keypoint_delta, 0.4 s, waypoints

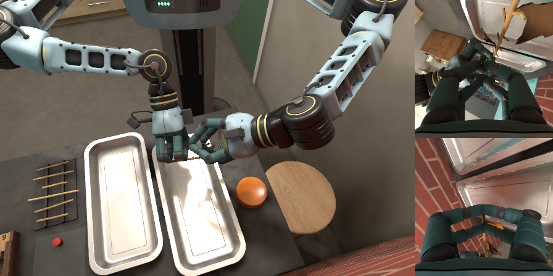R -68 537 253, 17 73 -67, 7 66 74, 0, tips 19 -6 108, 19 6 108, -19 6 108, -19 -6 108. L -14 469 267, -78 60 16, 11 38 -92, 5, tips 18 9 131, 19 -12 132, -19 -7 131, -19 6 130. Base. Camera 635, 0 86 52, 100 0 0

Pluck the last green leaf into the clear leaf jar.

R501500501499499499499499499t500513489i500481475m500481480r500519480 L573505567499497506500500497t500495498i500507498m500503499r500496498
